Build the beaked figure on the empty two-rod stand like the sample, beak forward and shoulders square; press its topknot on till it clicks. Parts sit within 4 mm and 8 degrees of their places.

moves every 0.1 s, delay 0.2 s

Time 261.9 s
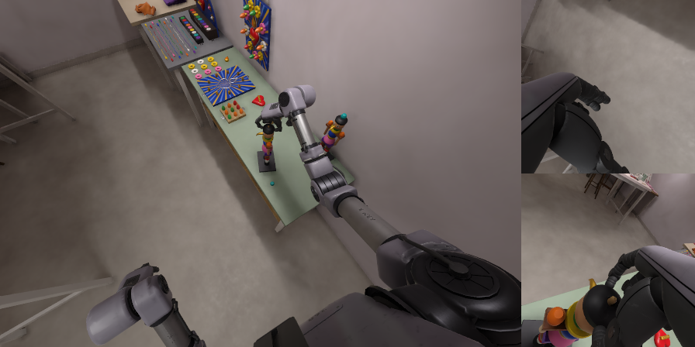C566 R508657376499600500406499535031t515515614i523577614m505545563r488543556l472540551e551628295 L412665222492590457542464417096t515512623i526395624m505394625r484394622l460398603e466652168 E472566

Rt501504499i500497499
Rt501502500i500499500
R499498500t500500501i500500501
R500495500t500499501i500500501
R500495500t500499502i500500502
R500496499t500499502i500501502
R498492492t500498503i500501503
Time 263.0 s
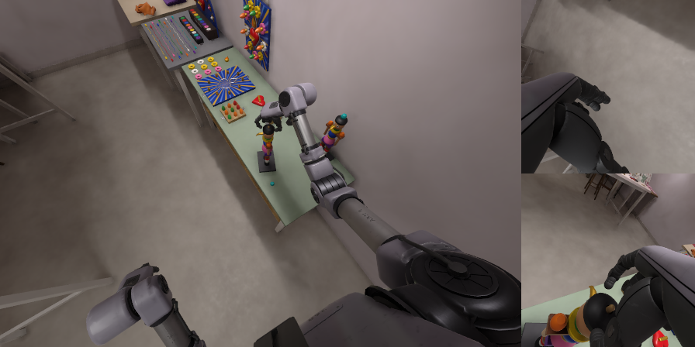C566 R507653372499600500406499535036t515512617i524580618m505545563r488542556l472540551e552630293 L412665222492590457542464417096t515512623i526395624m505394625r484394622l460398603e466652168 E472566

R512502464498507501500m500500505r500499505l500499504
R513518469498508500500t500499500r500499504
R512533473498509500500i500501500
R509543478498509501500
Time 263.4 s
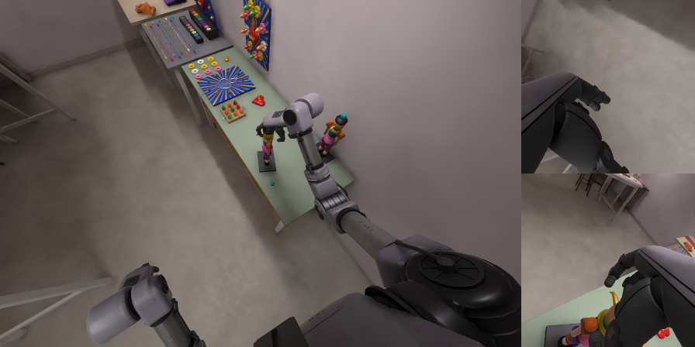C566 R510650356498600500410498544038t515510618i524583619m505543572r489541564l473538558e557640281 L412665222492590457542464417096t515512623i526395624m505394625r484394622l460398603e466652168 E472566

R507548483499509501500r500500501
R506550486499510501500
R505551488499510501500
R505552490499510501500
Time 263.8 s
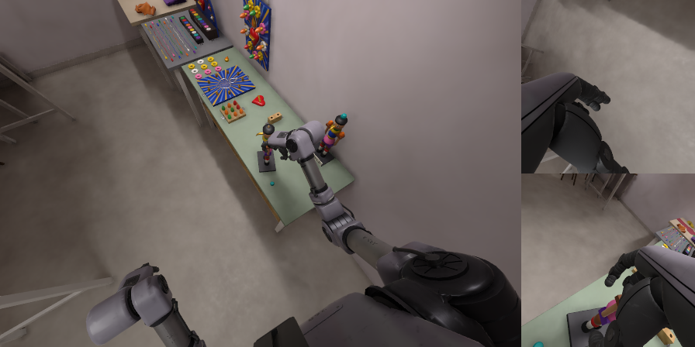C566 R514667346497600498417499556039t515509618i524584619m505543574r489540566l473537559e563648265 L412665222492590457542464417096t515512623i526395624m505394625r484394622l460398603e466652168 E472566

R504553491499510501500
R504553491499510501500
R503552491499510501500
R503550492499510500500
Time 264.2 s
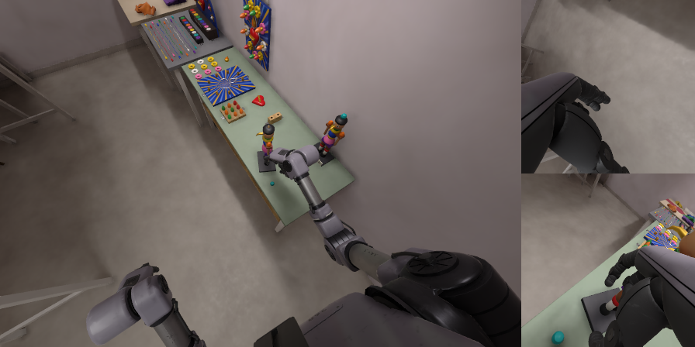C566 R516690342495600496427499568039t515509618i524584619m505543574r489540566l473537559e564651253 L412665222492590457542464417096t515512623i526395624m505394625r484394622l460398603e466652168 E472566

R503547492500509501500
R503538494500507501500
R503527496500505500500
R500513499500503500500
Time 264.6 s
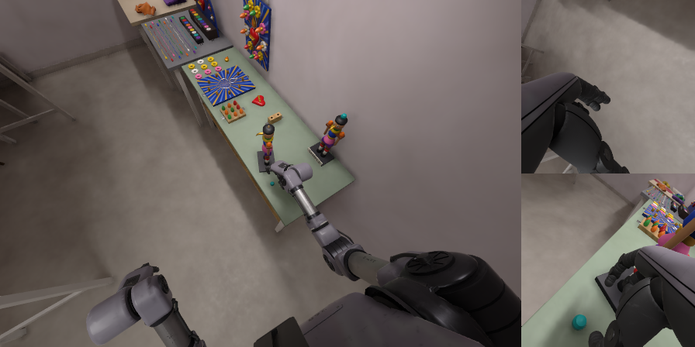C566 R517712338493600495437499578039t515509618i524584619m505543574r489540566l473537559e562653246 L412665222492590457542464417096t515512623i526395624m505394625r484394622l460398603e466652168 E472566

R499504499
hold
hold
R498504503t501503495i500497495
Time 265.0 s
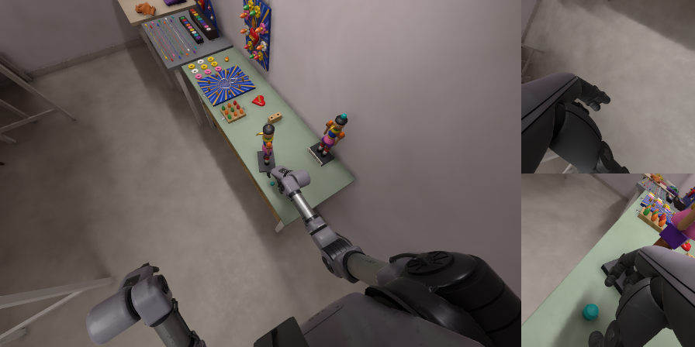C566 R518719337492600495441499581039t515509618i524584619m505543574r489540566l473537559e561653246 L412665222492590457542464417096t515512623i526395624m505394625r484394622l460398603e466652168 E472566

R495508505t501506491i500493491
R494511505500500499500t500509492i499491492
R496512504t500504495i500496496
R499514502t500504498i500497499
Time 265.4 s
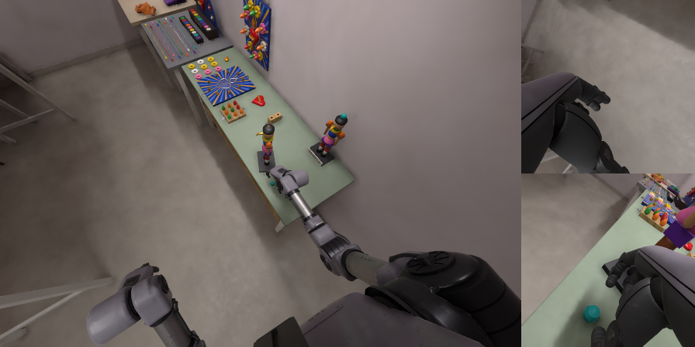C566 R516722338492600495441499581032t516514611i524578612m505543574r489540566l473537559e560652247 L412665222492590457542464417096t515512623i526395624m505394625r484394622l460398603e466652168 E472566

R500514500t500503500i500499500
R500514500t500502500r500500499
R500514500i500499500r500499500
R500514500r500500499
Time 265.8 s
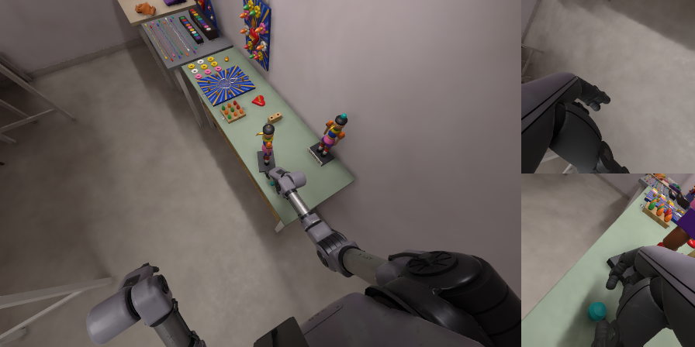C566 R516728339493600495441500581025t516519608i523574610m505543574r489540566l473537559e557652250 L412665222492590457542464417096t515512623i526395624m505394625r484394622l460398603e466652168 E472566

R500513500m500500499
R500507500i500499500m500500501r500501500
Rt500501500m500500499
Ri500499500m500500501r500500501
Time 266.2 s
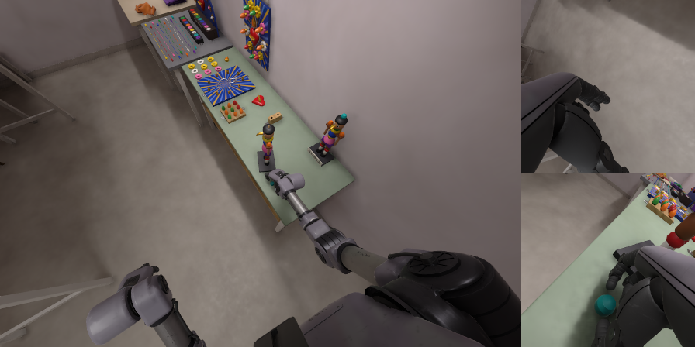C566 R516733339493600495441500581024t516520608i523573610m505543573r489540565l473537559e556651252 L412665222492590457542464417096t515512623i526395624m505394625r484394622l460398603e466652168 E472566

hold
Rt500501500i500498500
Rt500505500i500495500
hold
Ri500495500
Ri500495500
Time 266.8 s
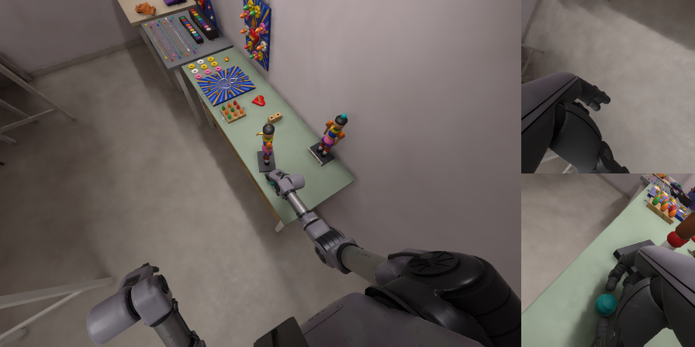C566 R516733339493600495441500581020t516522608i523570610m505543574r489540566l473537559e556651252 L412665222492590457542464417096t515512623i526395624m505394625r484394622l460398603e466652168 E472566

Rt500501500i500495500
Rt500502500i500495500
Rt500503500i500495500
Rt500499500i500499500
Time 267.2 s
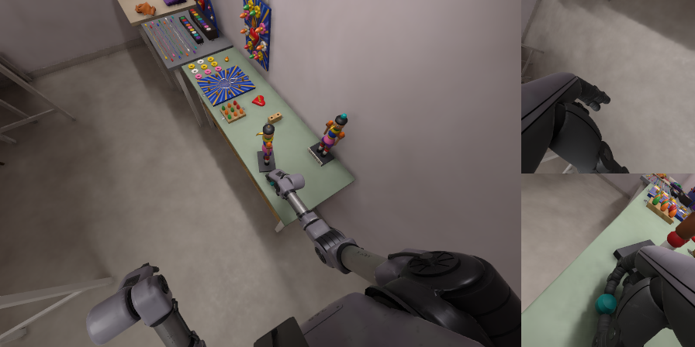C566 R516733339493600495441500581013t516526608i522564610m505543574r489540566l473537559e556651252 L412665222492590457542464417096t515512623i526395624m505394625r484394622l460398603e466652168 E472566

Rt500503499i500497498m500500499r500500499
Rt501508497i500493496m500500497r500500497l500500498
Rt501512495i499490494
R500498500t501510496m500500497r500500497l500500497
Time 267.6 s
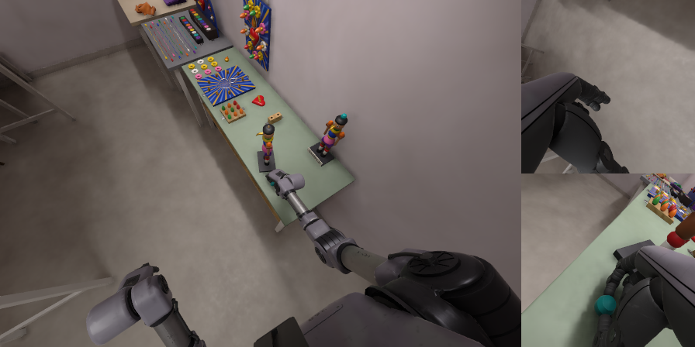C566 R516733339493600495441500581012t515526608i522561610m505543574r489540566l473537559e556651252 L412665222492590457542464417096t515512623i526395624m505394625r484394622l460398603e466652168 E472566

R500489500500499500500t502512497i499489495m500500497r500500497
R500478500500497500500m500500497l500500498
R500464500500493500500t503511496m500500497r500500497l500500498
R500453501499490500500i499488494m500500497l500500498
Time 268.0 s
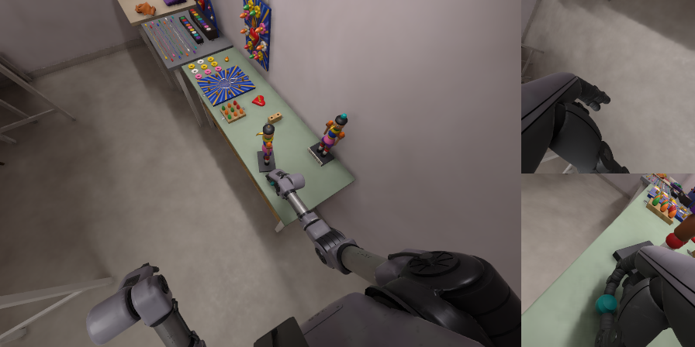C566 R516732339493600495441500581009t514528608i522561609m505544570r489540562l473537556e556652252 L412665222492590457542464417096t515512623i526395624m505394625r484394622l460398603e466652168 E472566

R500447501499489500500m500500497r500501497l500501498
R499446501500488500500
R499445500500488500500m500500497r500501498l500501498
R500445500499488500500
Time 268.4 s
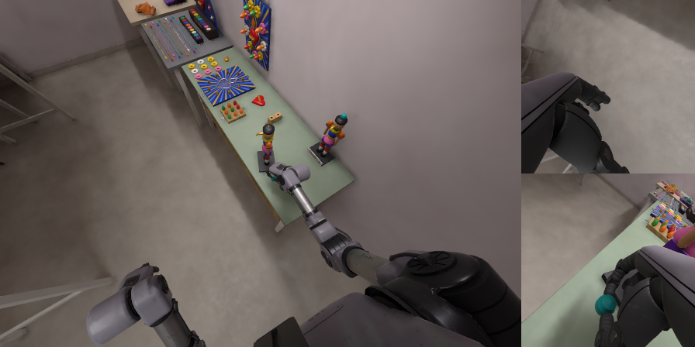C566 R516713339494600494431500572009t514528608i522561610m505544566r488541559l473537554e561652250 L412665222492590457542464417096t515512623i526395624m505394625r484394622l460398603e466652168 E472566

R500445501499488500500m500501498r500501498l500501499
R500444502499488501500
R499443503499487501500
R499444505499487500500r500501500l500501499
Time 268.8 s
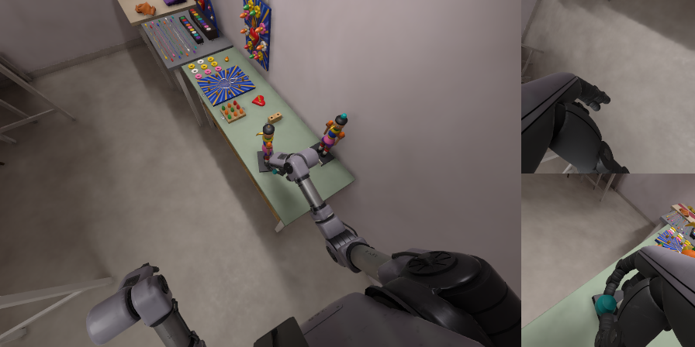C566 R516689339495600494419500559009t514528608i522561610m505544563r488542557l473539552e566651254 L412665222492590457542464417096t515512623i526395624m505394625r484394622l460398603e466652168 E472566

R498444509499488500500
R496447514499488500500
R495450522500488500500
R493457530500488500500
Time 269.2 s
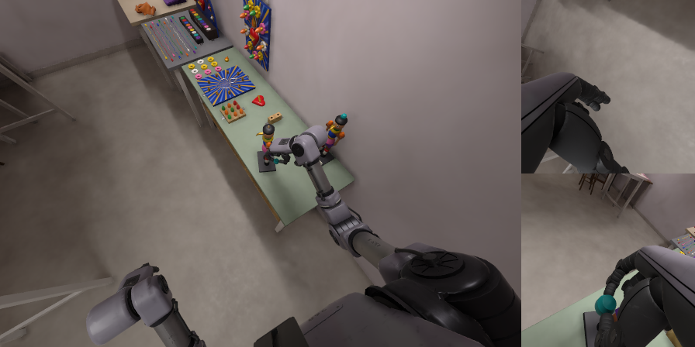C566 R515665340496600492410500543009t515528608i522561610m505545563r488543556l472540551e568647267 L412665222492590457542464417096t515512623i526395624m505394625r484394622l460398603e466652168 E472566

R491470539499488500500
R489483546499489500500
R489495550500489501500
R489502548501490500500
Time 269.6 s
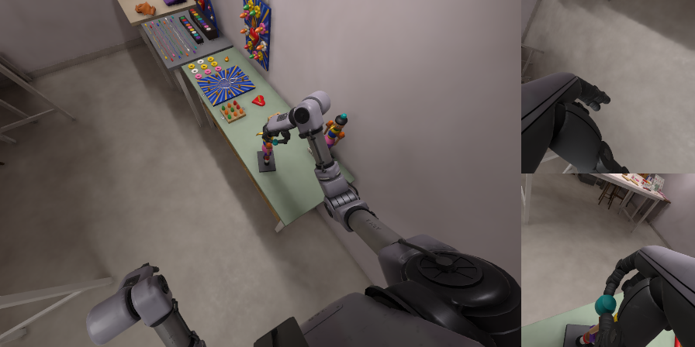C566 R512647353498600491403501526009t515528608i522561610m505545563r488543556l472540551e562636287 L412665222492590457542464417096t515512623i526395624m505394625r484394622l460398603e466652168 E472566

R491507537501492500500
R494510525501494500500
R498509511
hold
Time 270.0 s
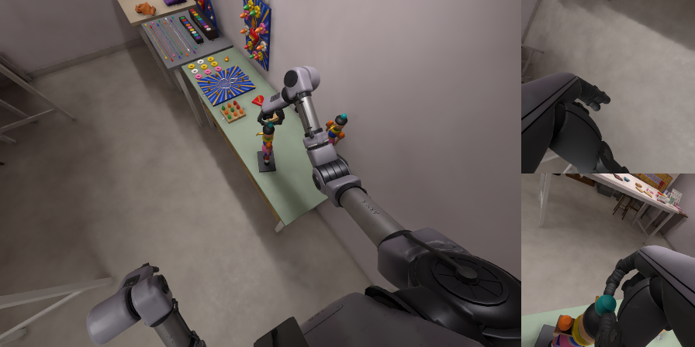C566 R508646373499600490401500511009t515528608i522561610m505545563r488543556l472540551e551619303 L412665222492590457542464417096t515512623i526395624m505394625r484394622l460398603e466652168 E472566

R500501500501500500500
hold
R500501500
R499503500
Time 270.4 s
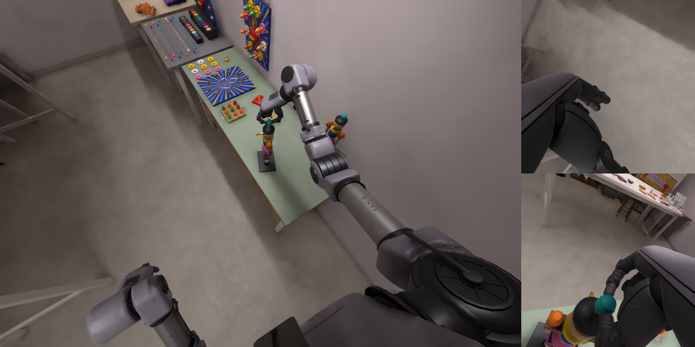C566 R507648376499600491400500508009t515528608i522561610m505545563r488543556l472540551e549616305 L412665222492590457542464417096t515512623i526395624m505394625r484394622l460398603e466652168 E472566

R499504500
R499505501
R499505501
R499505500
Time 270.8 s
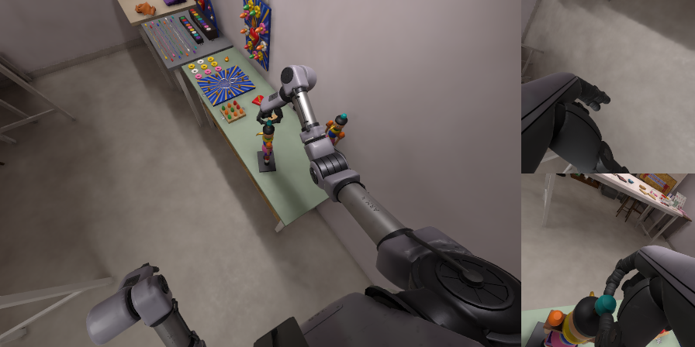C566 R507649376499600491400500508009t515528608i522561610m505545563r488543556l472540551e549616304 L412665222492590457542464417096t515512623i526395624m505394625r484394622l460398603e466652168 E472566

R500504500t504512496
R500504500
R500504500
R500504500
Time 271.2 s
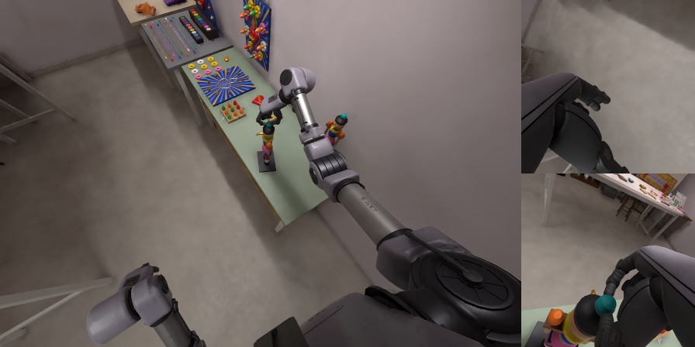C566 R507651376499600491400500508009t515528608i522561610m505545563r488543556l472540551e548617304 L412665222492590457542464417096t515512623i526395624m505394625r484394622l460398603e466652168 E472566

R500504500
hold
hold
hold
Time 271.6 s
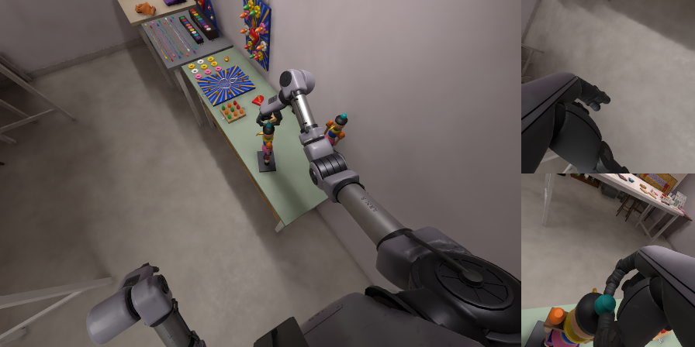C566 R507653376499600491400500508010t516528608i522561610m505545563r488543556l472540551e548617304 L412665222492590457542464417096t515512623i526395624m505394625r484394622l460398603e466652168 E472566

Rt501507498i499493497
Rt500501500i500499500
Rt500499500i500501500
hold
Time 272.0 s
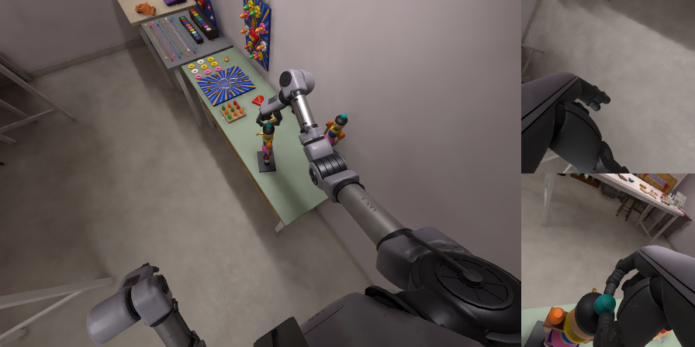C566 R507653376499600491400500508010t516528608i522561610m505545563r488543556l472540551e548617304 L412665222492590457542464417096t515512623i526395624m505394625r484394622l460398603e466652168 E472566

Rt500499500i500501500
Rt500498500i500501500
Rt500495500i500505500
Ri501507500m500499505r500498504l500499504
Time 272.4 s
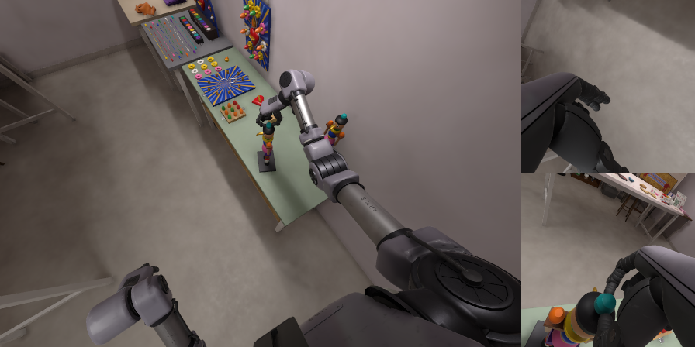C566 R507653376499600491400500508012t516527609i522562610m505545563r488543556l472540551e548617304 L412665222492590457542464417096t515512623i526395624m505394625r484394622l460398603e466652168 E472566

Rt500498500m500500506r500499505l501498505
Rt500501500i500502500m500500506r500499505l501498506
R500498500501500500500t500502500m500500506r500499505l500499504
R501495500502501500500m500499505r500499505l500500503
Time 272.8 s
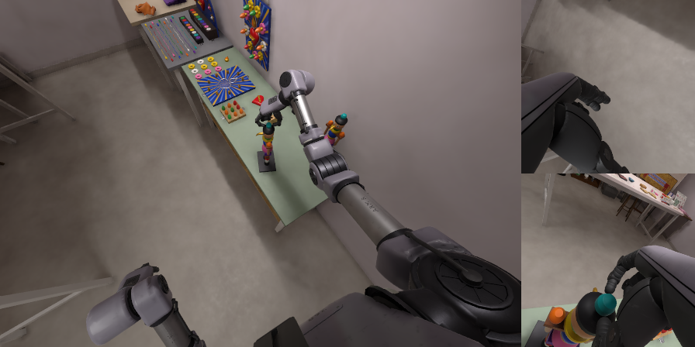C566 R507653376499600491400500508019t515522609i523569610m505544567r488542559l473539554e548617304 L412665222492590457542464417096t515512623i526395624m505394625r484394622l460398603e466652168 E472566

R501492499503503500500r500499504l500500502
R501491499504503501500
R501491499504502501500l500500501
R501491499503502501500
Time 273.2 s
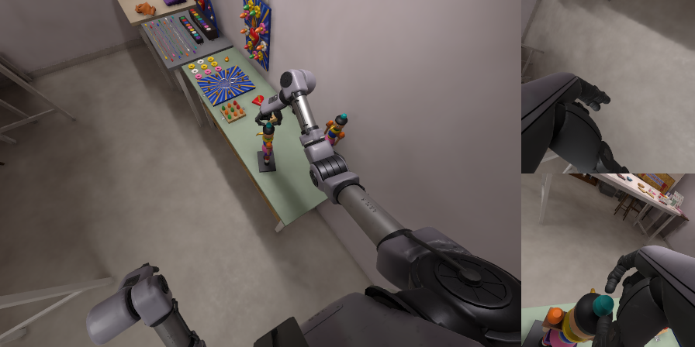C566 R507651376499600494401500510017t515524609i523568610m505543573r489541565l473538559e549619303 L412665222492590457542464417096t515512623i526395624m505394625r484394622l460398603e466652168 E472566

R500493499503502500500
R500497499
R500499499500501500500
R500500500
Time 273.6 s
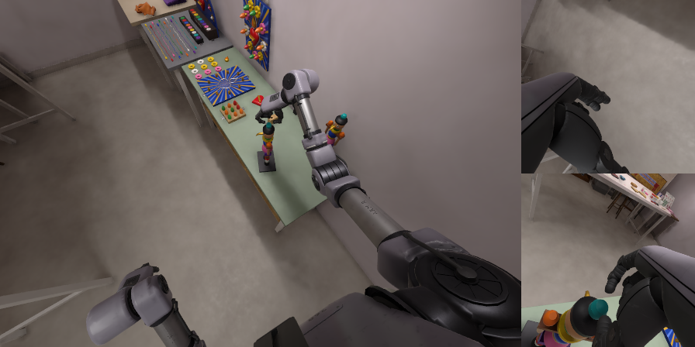C566 R507647376498600500401498514017t516524609i523568610m505543574r489540566l473538559e551622301 L412665222492590457542464417096t515512623i526395624m505394625r484394622l460398603e466652168 E472566

hold
Rt500503500i500496500
Rt500505500i500495500
Ri500495500
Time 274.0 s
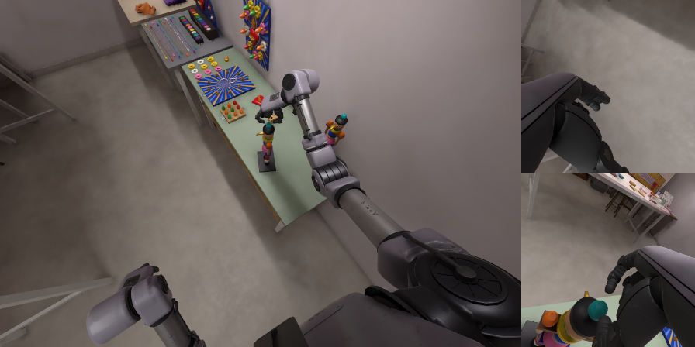C566 R507647376498600500401498515017t515524609i523568610m505543574r489540566l473538559e551622301 L412665222492590457542464417096t515512623i526395624m505394625r484394622l460398603e466652168 E472566

Ri500495500
Ri500496500
Rt500502500
Rt500503500
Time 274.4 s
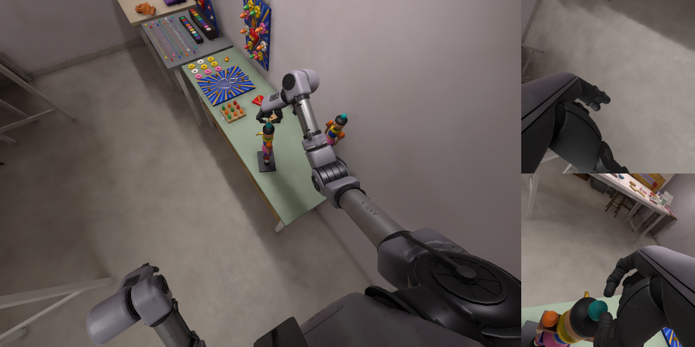C566 R507647376498600500401498514008t516529609i522562610m505543574r489540566l473538559e551622301 L412665222492590457542464417096t515512623i526395624m505394625r484394622l460398603e466652168 E472566

Rt500504500
Rt500503498i499495497l500500499
Rt500500499i500499500l500499500
R500501500t500501500i500501500l500500501
R500503500t500500501l500500501
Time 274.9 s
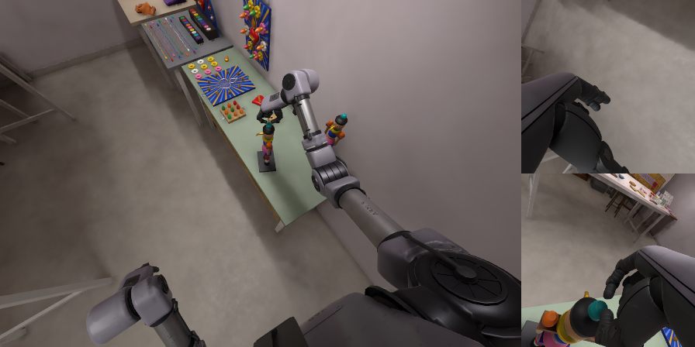C566 R507647376498600500401498514003t516533608i522559609m505543574r489540566l473538559e551622301 L412665222492590457542464417096t515512623i526395624m505394625r484394622l460398603e466652168 E472566

R499505500
R500506500
R500506499
R500506499
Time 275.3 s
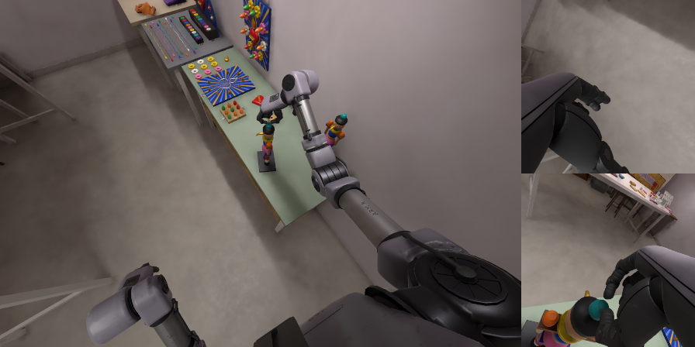C566 R507648376498600500401498514003t516533608i522560609m505543574r489540566l473538560e551622300 L412665222492590457542464417096t515512623i526395624m505394625r484394622l460398603e466652168 E472566

R500508498
R501509498i500500501
R501511497
R501513497t500503500i500496499m500500499r500500499l500500499
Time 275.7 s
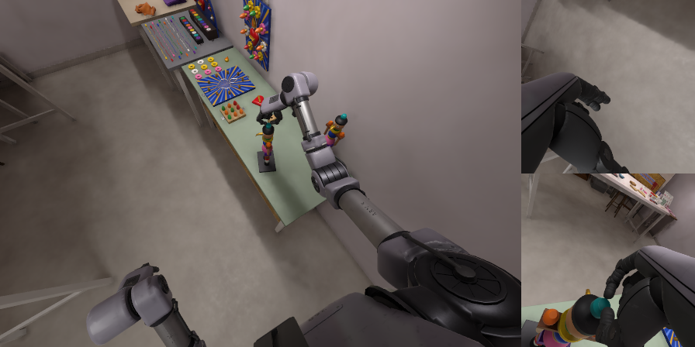C566 R514653378498600500401498515003t516534607i522560609m505543574r489540566l473538560e557626302 L417669226491590457542464416096t515512623i526395624m505394625r484394622l460398603e471656170 E472566

R501514497t500508498i499492496m500500497r500500497l500500497
Rt502514496i499487494
Rt503520492i499482490m500500497r500500497l500500497
Rt503522491i498480489m500500497r500500497l500500498
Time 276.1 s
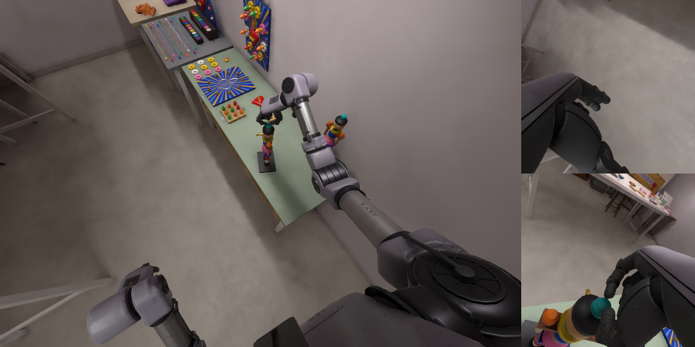C566 R514654378497600501401497515003t516534605i522560608m505543572r489540565l473538559e557627301 L417669226491590457542464416096t515512623i526395624m505394625r484394622l460398603e471656170 E472566

Rt501514495i499490496m500500497l500500498
R501510497t501509499i500493499m500500497r500500497l500500498
R501508498t500505501i499496501m500500497l500500498
R501505499t500502502i500498502m500500497r500501497l500501498
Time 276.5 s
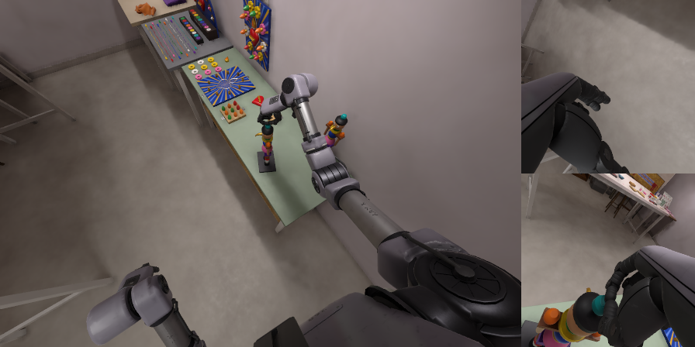C566 R514654378497600501401497515000t517541603i522552603m505543568r489540561l473538556e557627301 L417669226491590457542464416096t515512623i526395624m505394625r484394622l460398603e471656170 E472566

R501502499t499499502i500500502m500500497r500501497l500501498
R500499499t499497503i500502503m500501498l500501498
R500496499t499496503i500504503r500501499
R500492500t499496502i500504502m500501500r500501500l500501499
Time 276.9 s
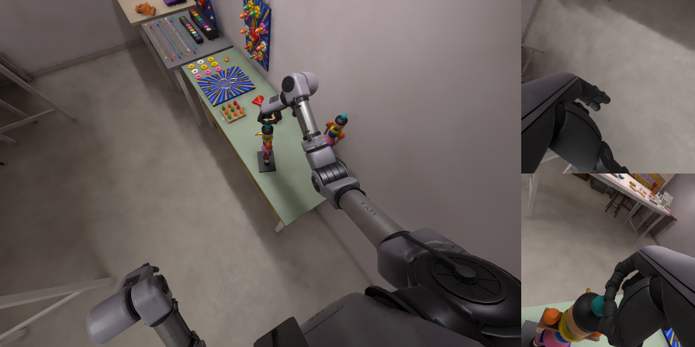C566 R507649376498600500401498514000t517542604i521552605m505543565r488541557l473538553e551622300 L412665222492590457542464417096t515512623i526395624m505394625r484394622l460398603e466652167 E472566

R500490500t499495502i500504502m500500506r500499506l500499505
R500492500t499495501i500504501
R500496500t500496501i500503501m500500506r500499506l500499505
Rm500500506r500499505l500500504
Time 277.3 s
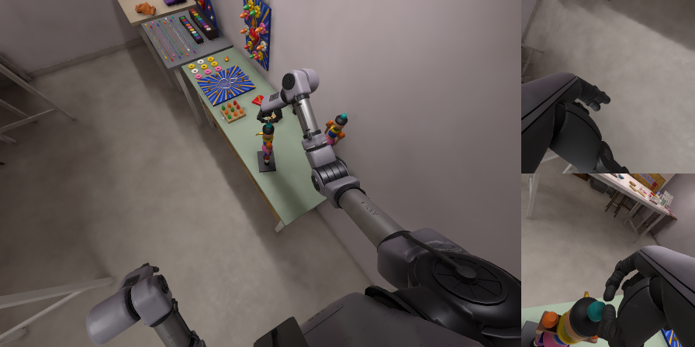C566 R507646376498600500401498515000t516537607i522557608m505544565r488542558l473539553e551622301 L412665222492590457542464417096t515512623i526395624m505394625r484394622l460398603e466652168 E472566

hold
R500499500t500499500i500501500 L500500500
R503493500t500496500i500504500
R507486501t500492500i501508500
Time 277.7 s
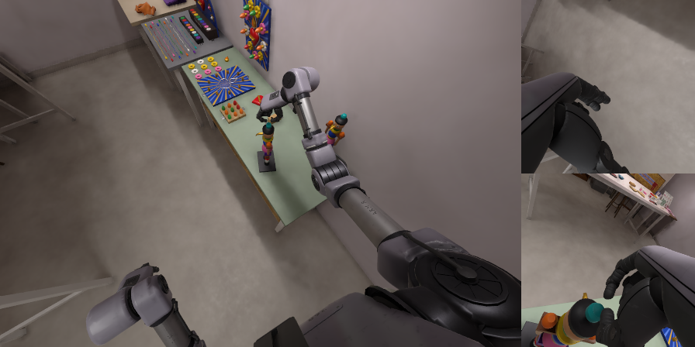C566 R507645376498600500401498514003t515533608i522560609m505544573r489540565l473538559e551621301 L412665222492590457542464417096t515512623i526395624m505394625r484394622l460398603e466652168 E472566

R517483502t500490500i501510500
R527483503t500489501i501511500
R534488504t500489500i501510500
R536493504
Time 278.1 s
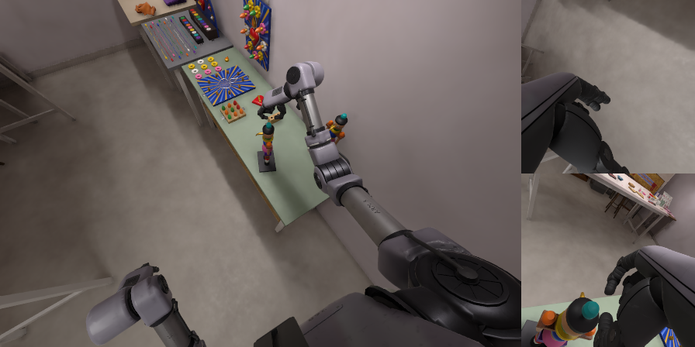C566 R511640376498600500401498515015t515526608i523567609m505544574r489540566l473538559e554620302 L412665222492590457542464417096t515512623i526395624m505394625r484394622l460398603e466652168 E472566

R531497503
R523499502
R512500501
hold
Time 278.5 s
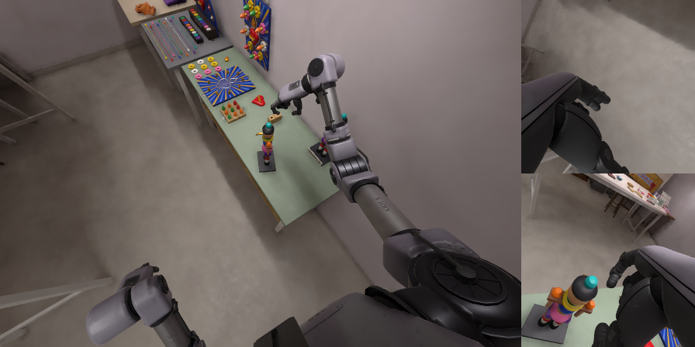C566 R525636378498600500401498515030t515516608i524577609m505544574r489540566l473538559e566618304 L412665222492590457542464417096t515512623i526395624m505394625r484394622l460398603e466652168 E472566

hold
hold
hold
hold
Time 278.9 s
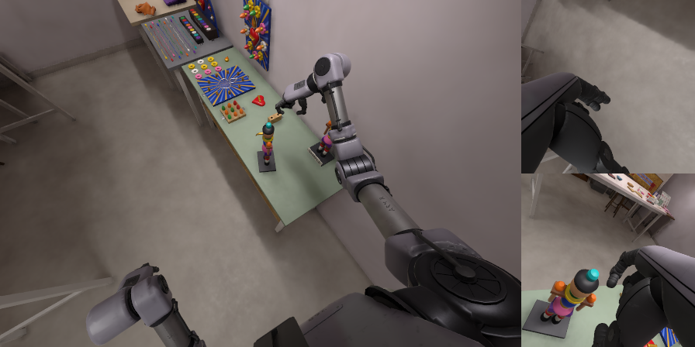C566 R528636378498600500401498514030t515515608i524577609m505544574r489540566l473538559e568618304 L412665222492590457542464417096t515512623i526395624m505394625r484394622l460398603e466652168 E472566

hold
hold
hold
hold
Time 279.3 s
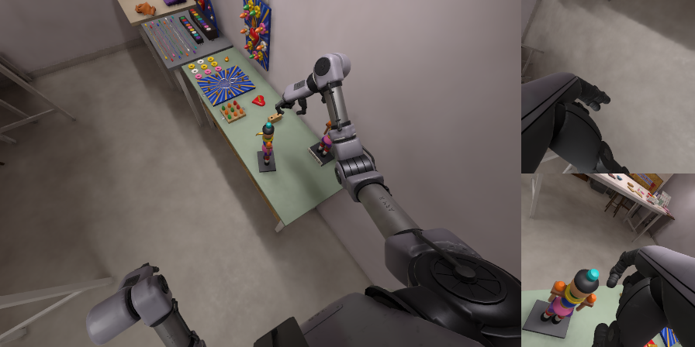C566 R528636378498600500401498514030t515515608i524577609m505544574r489540566l473538559e568618304 L412665222492590457542464417096t515512623i526395624m505394625r484394622l460398603e466652168 E472566

hold
hold
hold
hold
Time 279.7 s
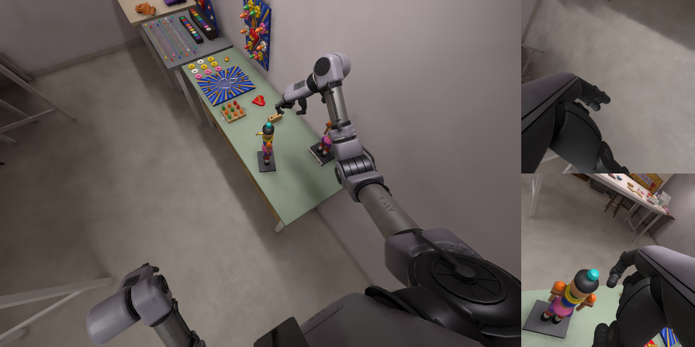C566 R528636378498600500401498514030t515515608i524577609m505544574r489540566l473538559e568618304 L412665222492590457542464417096t515512623i526395624m505394625r484394622l460398603e466652168 E472566

done
